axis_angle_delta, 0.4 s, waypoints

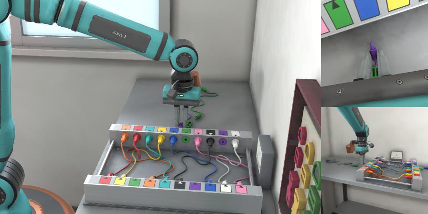R 647 98 42, 0 0 -100, -100 6 0, 12. Camera 712 -1121 651, -10 91 -41, 99 11 0

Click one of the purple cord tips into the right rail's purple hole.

position: -3.4 -0.9 7.5; gripper: 0.0
